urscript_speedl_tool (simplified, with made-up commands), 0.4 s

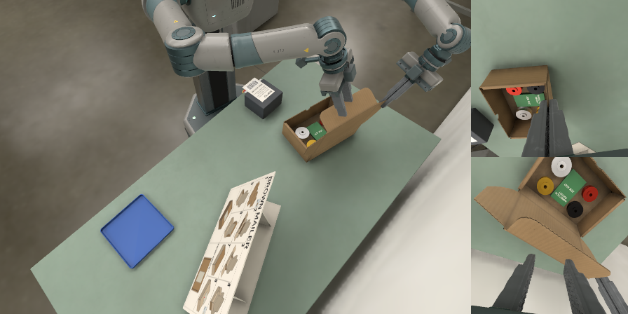R 301 709 546, 41 91 -8, 44 -11 89, 45. L 479 814 632, -45 88 -17, 52 11 -85, 2. Base. Camera 1000, -4 88 47, 100 5 0

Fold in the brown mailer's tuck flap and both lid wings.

right: speedl(in_tool([0.050, -0.105, -0.044, -0.30, 0.02, -0.63]), a=5)
right: rq_move(166)
left: speedl(in_tool([0.000, 0.000, 0.000, 0.00, 0.00, 0.00]), a=5)
left: rq_move(255)
set_base([0.000, 0.000, 0.000])
